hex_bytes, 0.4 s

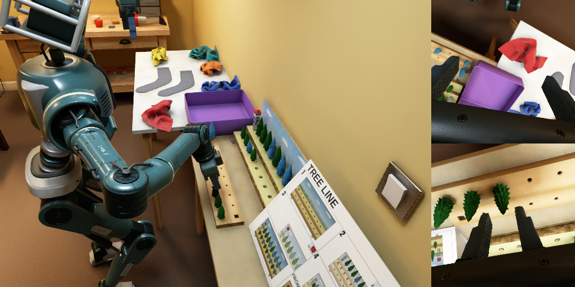R 22 683 691, 30 95 6, -20 0 98, 32. L -292 312 1053, 0 100 0, -43 0 90, 110. Base. Camera 758, 2 61 80, 100 -3 0

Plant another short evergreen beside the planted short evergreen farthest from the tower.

8868059A67F67F2821BCF800800800800800800000800800800
